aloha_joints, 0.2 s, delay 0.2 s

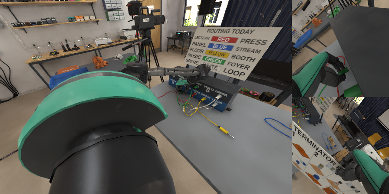R joints 137 45 -123 54 -42 80 141, 582 -330 372, -6 0 -100, 71 70 -4, 0, tips 16 40 125, 21 53 126, 5 51 123, -13 48 122, -27 49 108. L joints 74 68 -77 85 50 -100 123, 482 523 46, 5 1 -100, 27 -96 0, 9, tips 16 -34 124, 24 -59 125, 6 -57 125, -10 -43 56, -22 -42 51. Torso joints 274. Base. Head 69 37. Camera 73 81 479, 23 74 -63, 93 -36 -9
[1.284, 1.183, -1.344, 1.482, 0.871, -1.749, 2.139, 0.09, 0.016, -0.034, 0.124, 0.024, -0.059, 0.125, 0.006, -0.057, 0.125, -0.010, -0.043, 0.056, -0.022, -0.042, 0.051, 2.392, 0.778, -2.148, 0.938, -0.740, 1.399, 2.469, 0.00, 0.016, 0.040, 0.125, 0.021, 0.053, 0.126, 0.005, 0.051, 0.123, -0.013, 0.048, 0.122, -0.027, 0.049, 0.108, 0.274, 0.000, 0.000, 0.000, 1.204, 0.652]

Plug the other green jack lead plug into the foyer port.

[1.288, 1.169, -1.342, 1.460, 0.868, -1.747, 2.130, 0.00, 0.019, -0.054, 0.117, 0.022, -0.049, 0.122, 0.006, -0.047, 0.120, -0.011, -0.042, 0.056, -0.022, -0.042, 0.050, 2.394, 0.778, -2.148, 0.939, -0.740, 1.399, 2.470, 0.00, 0.018, 0.073, 0.108, 0.019, 0.030, 0.114, 0.005, 0.043, 0.118, -0.011, 0.045, 0.120, -0.027, 0.049, 0.108, 0.274, 0.000, 0.000, 0.000, 1.203, 0.651]
